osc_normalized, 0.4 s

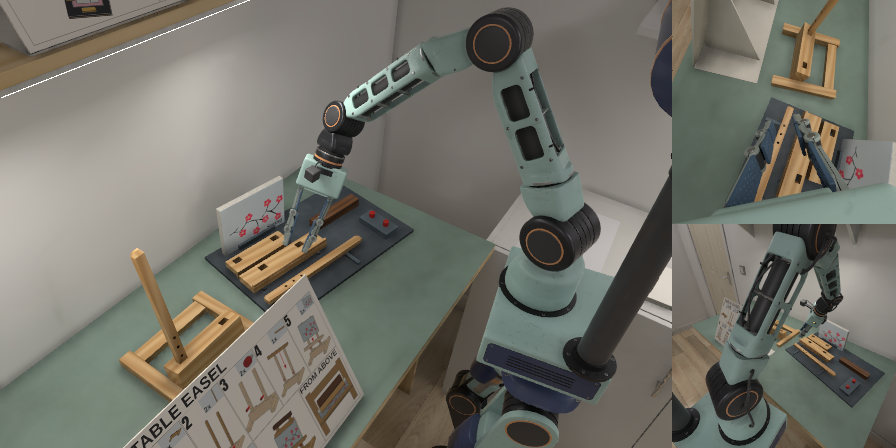R 534 60 180, 14 47 -87, 93 23 28, 32. Base. Camera 116 850 1003, 29 -70 -66, -91 -41 4

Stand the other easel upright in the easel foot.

[-0.136, -0.507, -0.230, 0.412, 0.204, -0.412, 0.53, 0.000, 0.000, 0.000]
